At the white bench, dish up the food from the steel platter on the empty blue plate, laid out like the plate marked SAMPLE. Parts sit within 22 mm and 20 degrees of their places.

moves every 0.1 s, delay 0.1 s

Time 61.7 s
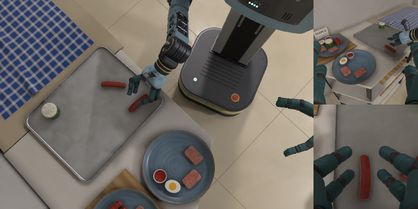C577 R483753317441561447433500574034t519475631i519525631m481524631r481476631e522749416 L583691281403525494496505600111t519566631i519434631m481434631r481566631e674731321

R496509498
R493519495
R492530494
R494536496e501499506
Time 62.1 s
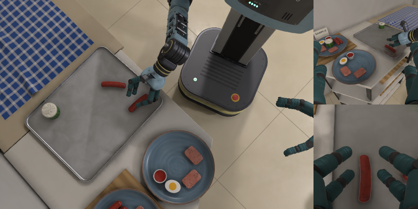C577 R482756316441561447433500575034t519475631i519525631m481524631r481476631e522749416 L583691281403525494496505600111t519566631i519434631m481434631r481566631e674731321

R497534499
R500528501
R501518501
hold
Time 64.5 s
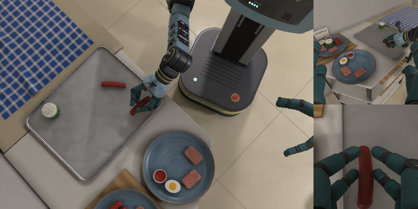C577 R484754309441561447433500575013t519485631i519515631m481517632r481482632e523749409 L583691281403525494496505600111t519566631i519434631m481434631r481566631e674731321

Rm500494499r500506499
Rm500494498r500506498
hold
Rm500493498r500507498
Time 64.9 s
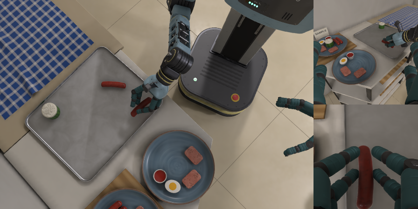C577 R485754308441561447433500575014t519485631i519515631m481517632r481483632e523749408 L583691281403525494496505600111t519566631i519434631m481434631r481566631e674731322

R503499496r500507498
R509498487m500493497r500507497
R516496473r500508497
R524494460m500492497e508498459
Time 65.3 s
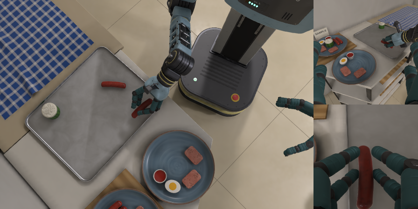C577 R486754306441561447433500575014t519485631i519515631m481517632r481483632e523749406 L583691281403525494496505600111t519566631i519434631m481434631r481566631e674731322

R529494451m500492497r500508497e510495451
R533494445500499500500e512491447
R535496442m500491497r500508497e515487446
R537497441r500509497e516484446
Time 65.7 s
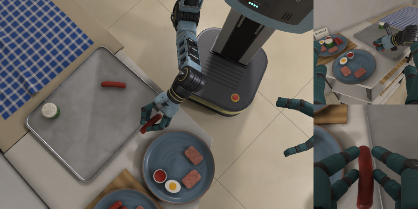C577 R495752291441561448433499575014t519485631i519515631m481517632r481483632e526748392 L583691281403525494495505600111t519566631i519434631m481434631r481566631e674731321

R537503442
R535512445r500509496
R529522454m500490496
R521531467r500510496
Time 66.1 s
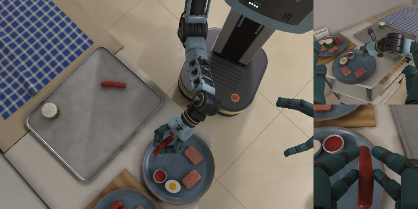C577 R506754272441561448433499575014t519485631i519515631m481517632r481484631e532743376 L583691281403525494495505600111t519566631i519434631m481434631r481566631e674731321

R513534481
R507531492m500490496
R503523498
Rm500489496r500511496
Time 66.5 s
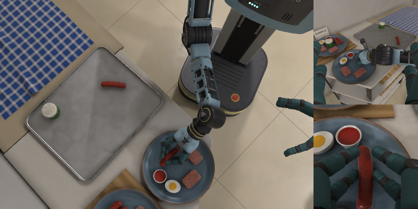C577 R510764265441561447433499574014t519485631i519515631m481516631r481483631e535740370 L583691281403525494496505600111t519566631i519434631m481434631r481566631e674731321

hold
Rr500512496
hold
hold
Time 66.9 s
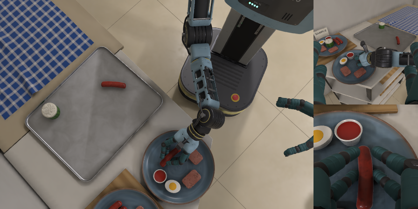C577 R510766265441561447433500574014t519485631i519515631m481516631r481483631e535740370 L583691281403525494496505600111t519566631i519434631m481434631r481566631e674731321

Rt500494500i500506500m500495497r500506497
Rt500482500i500518500m500509499r500492499
Rt500474500i500525500m500521499r500480499
Rm500524499r500476499
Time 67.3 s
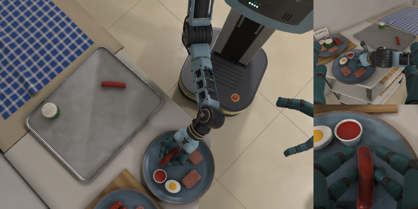C577 R510766265441561447433500574034t519474631i519524632m481520630r481481630e535740370 L583691281403525494496505600111t519566631i519434631m481434631r481566631e674731321

Rm500519500r500481500
hold
Rt500499500m500504501r500496501
Rr500498501
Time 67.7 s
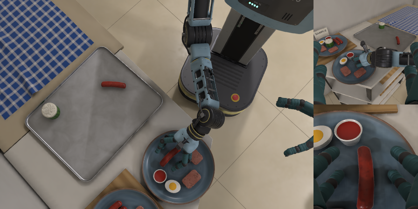C577 R510766265441561447433500574066t519458631i519540631m481541630r481460630e535740370 L583691281403525494496505600111t519566631i519434631m481434631r481566631e674731321

R499497501i500501500
R498487501
R495475502
R485463507e490499500
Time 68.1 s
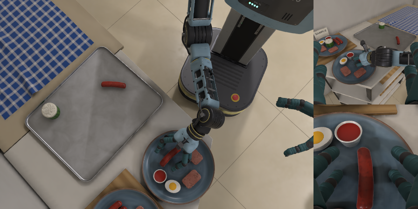C577 R510765265441561447433500574066t519458631i519541631m481542631r481458631e535740370 L583691281403525494496505600111t519566631i519434631m481434631r481566631e674731321

R471458513
R455465519
R443476524499501501500
R436485527e470507519
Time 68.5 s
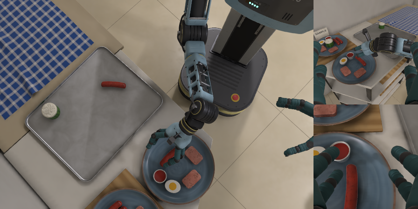C577 R501753269442561447433500574067t519458631i519541631m481542631r481458631e531740371 L583691281403525494496505600111t519566631i519434631m481434631r481566631e674731322

R433490528498501502500e468506521
R432492528e467504521
R431493529499502502500e468502520
R431493529499502502500e469500519
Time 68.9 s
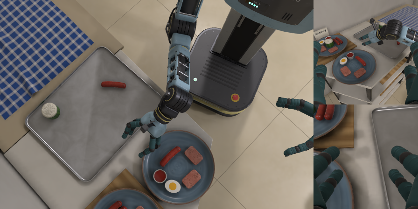C577 R480750277440560446433500574067t519458631i519541631m481542631r481458631e522742378 L583691281403525494496505600111t519566631i519434631m481434631r481566631e674731322

R431494529e470498519
R431494529498502501500e470496519
R431495529
R431496529498502502500
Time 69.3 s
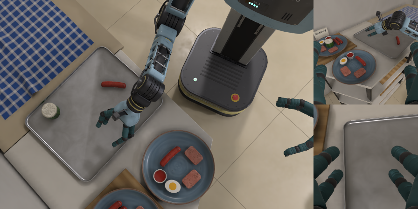C577 R458748286439558447435500576067t519458631i519541631m481542631r481458631e512742384 L583691281403525494496505600111t519566631i519434631m481434631r481566631e674731322

R431497529
R432497529499502502500e471489515
R432497529
R432497529499501502500
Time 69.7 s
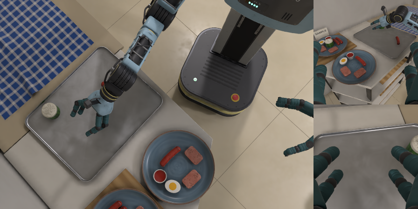C577 R437748294437557447436500577067t519458631i519541631m481542631r481458631e503740389 L583691281403525494496505600111t519566631i519434631m481434631r481566631e674731322

R432498528
R435498527499501501500
R440498525499501501500e475482505
R451498521499501501500e479484504
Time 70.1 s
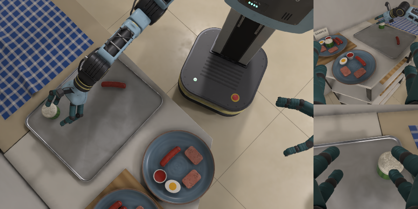C577 R415747302436556447436500577067t519458631i519541631m481542631r481458631e495735393 L583691281403525494496505600111t519566631i519434631m481434631r481566631e674731322

R464498517499501501500e484487503
R478498511
hold
hold
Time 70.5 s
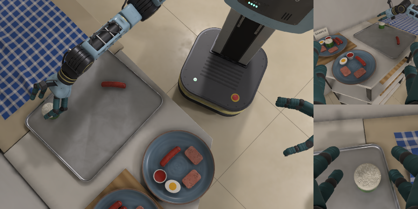C577 R404747307435555447437500578067t519458631i519541631m481542631r481458631e489731394 L583691281403525494496505600111t519566631i519434631m481434631r481566631e674731321

hold
hold
hold
hold
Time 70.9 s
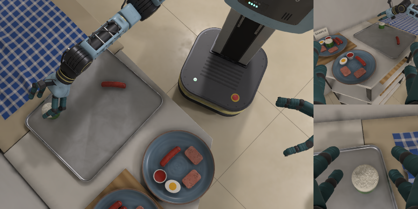C577 R403747308435555447437500578067t519458631i519541631m481542631r481458631e488730394 L583691281403525494496505600111t519566631i519434631m481434631r481566631e674731322

R502500500
hold
hold
hold
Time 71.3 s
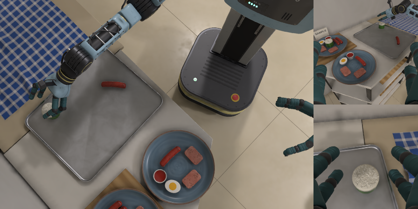C577 R403747308435555447437500578067t519458631i519541631m481542631r481458631e489730394 L583691281403525494496505600111t519566631i519434631m481434631r481566631e674731322

hold
R498508498
R495518495
R494530494
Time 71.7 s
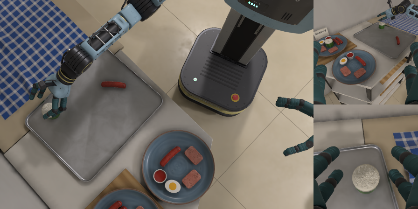C577 R403748307435555447437500578067t519458631i519541631m481542631r481458631e489730394 L583691281403525494496505600111t519566631i519434631m481434631r481566631e674731322

R495536496
R498534498
R500527500
R501516501
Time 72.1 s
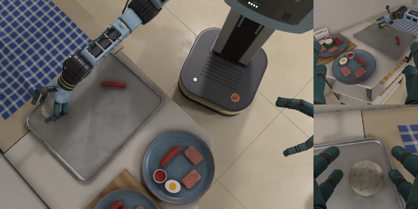C577 R401759305435555447437500578067t519458631i519541631m481542631r481458631e490730391 L583691281403525494496505600111t519566631i519434631m481434631r481566631e674731321

R501508501
hold
hold
hold
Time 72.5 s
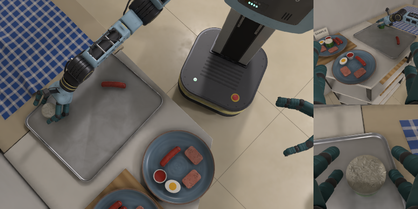C577 R401762306435555447437500578067t519458631i519541631m481542631r481458631e490731390 L583691281403525494496505600111t519566631i519434631m481434631r481566631e674731322

Rt500506500i500494500m500494500r500506500
Rt500512500i500488500m500488500r500512500
Rt500512500m500488500
Rt500503499i500495499m500495499r500505499
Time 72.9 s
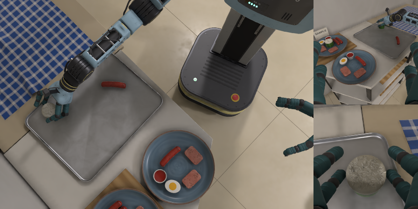C577 R401762306435555447437500578052t519466631i519534631m481535631r481465631e490731390 L583691281403525494496505600111t519566631i519434631m481434631r481566631e674731322

Rt500506499i500489498m500487498r500512498
Rt500511497i500481495m500479495r500521495
Rt500515496i500478493m500474493r500526493
Rt500509498i500485496m500476494r500524494
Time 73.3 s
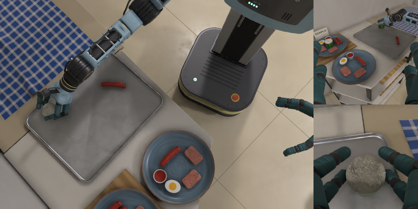C577 R401762306435555447437500578028t519476629i519520629m481532631r481468631e490731390 L583691281403525494496505600111t519566631i519434631m481434631r481566631e674731322

R501497501t500492502i500513503m500497500r500503500
R501488501r500503500
R502477500r500504500
R508466498m500496500
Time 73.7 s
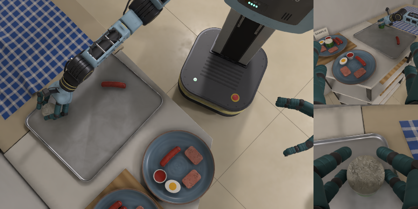C577 R401761306435555447437500578036t519473630i519524630m481532631r481468631e490731390 L583691281403525494496505600111t519566631i519434631m481434631r481566631e674731322

R514461495i500503501m500495500r500506500
R519467493m500494500e501501501
R520477492r500507499
R515488494m500493499r500508499
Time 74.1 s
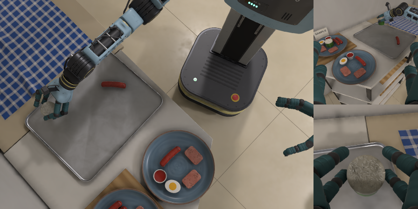C577 R405750304435555447437500578042t519471631i519529631m481532632r481468632e490731391 L583691281403525494496505600111t519566631i519434631m481434631r481566631e674731322

R509494497m500492499
Rm500491499r500509499
hold
Rm500490498r500510498
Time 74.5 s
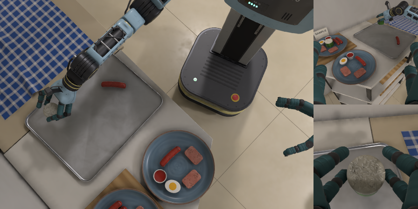C577 R408748303435555447437500578042t519471631i519529631m481532632r481468632e491732391 L583691281403525494496505600111t519566631i519434631m481434631r481566631e674731322

hold
R503499500m500489498r500511498
R511498496500499500500
R523498491500497500500m500488498r500511498
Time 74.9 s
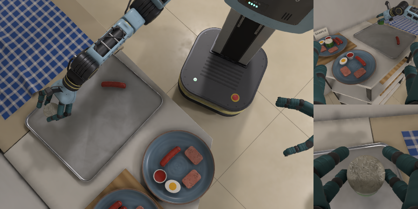C577 R408748303435555447437500578042t519471631i519529631m481532632r481468632e491732391 L583691281403525494496505600111t519566631i519434631m481434631r481566631e674731322

R539497484500494500500m500488497r500512497
R551497479500492500500
R560496476500489500500m500487497r500513497e515512502
R563496474500488500500e515511502
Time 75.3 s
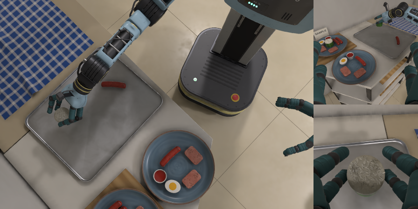C577 R420748297438555444433500574042t519471631i519529631m481531631r481469631e494735391 L583691281403525494496505600111t519566631i519434631m481434631r481566631e674731322

R566496473499486500500m500487497r500514497e514510501
R566496473499486500500m500486497e514509499
R567497472500485500500
R567496472500484500500m500486497r500515497
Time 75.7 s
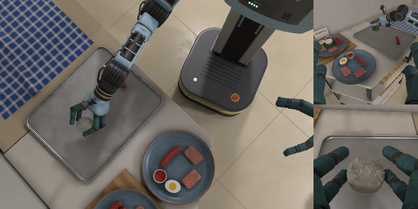C577 R440747289446554435423500564042t519471631i519529631m481531631r481469631e499738392 L583691281403525494496505600111t519566631i519434631m481434631r481566631e674731322

R567497472500483500500m500485497
R566497473500483500500
R566498473500483499500r500516497e510503491
R566499473500483499500m500484497r500516496e510502490
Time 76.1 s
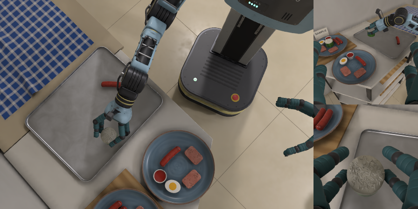C577 R461746280458554427413499550042t519471631i519529631m481531631r481469631e504740390 L583691281403525494496505600111t519566631i519434631m481434631r481566631e674731322

R566500473499483499500r500517496e510501488
R566500473499484500500e512501486
R566501473499484500500m500483497r500517496
R566501473500485500500
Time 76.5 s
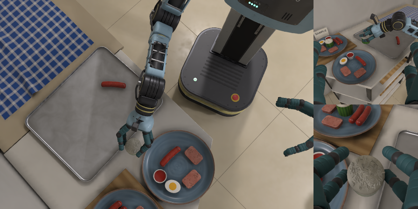C577 R482746271472554421406500534042t519471631i519529631m481531631r481469631e507741387 L583691281403525494496505600111t519566631i519434631m481434631r481566631e674731322

R566501472500486500500m500483496r500518496
R565501473500487500500m500482496
R564508474500488500500e518497479
R560515476500489500500r500519496
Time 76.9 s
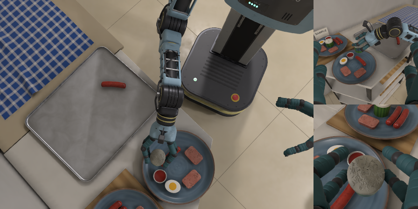C577 R503747261483555418402500520042t519471631i519529631m481531631r481469631e513741380 L583691281403525494496505600111t519566631i519434631m481434631r481566631e674731322

R547526481500492499500
R532533488m500481495r500519495
R517533494
R507528499499499500500r500520495
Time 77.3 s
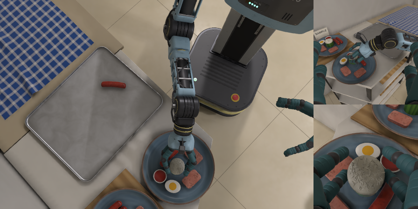C577 R518755255490555417401500512042t519471631i519529631m481531631r481469631e519741376 L583691281403525494495505600111t519566631i519434631m481434631r481566631e674731322

R503518501m500480495
hold
hold
Rr500521495
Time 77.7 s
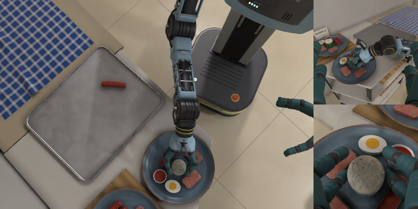C577 R519761255491554416401500511042t519471631i519529631m481530631r481469631e521742377 L583691281403525494496505600111t519566631i519434631m481434631r481566631e674731322

hold
Rm500479494r500521494
hold
Rr500522494
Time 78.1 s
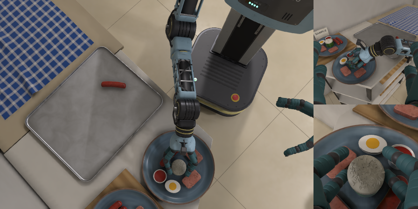C577 R519761255491554416401500511042t519471631i519529631m481530631r481470631e521742377 L583691281403525494496505600111t519566631i519434631m481434631r481566631e674731322

R498500502m500479494
hold
Rm500478494
Rr500523494
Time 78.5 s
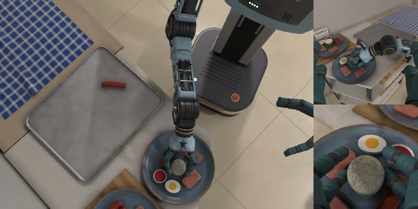C577 R519761255491554416401500511042t519471631i519529631m481530631r481470631e521742377 L583691281403525494496505600111t519566631i519434631m481434631r481566631e674731322

hold
hold
Rt500487500i500512500m500491497r500510497
Rt500475500i500524500m500506501r500496501
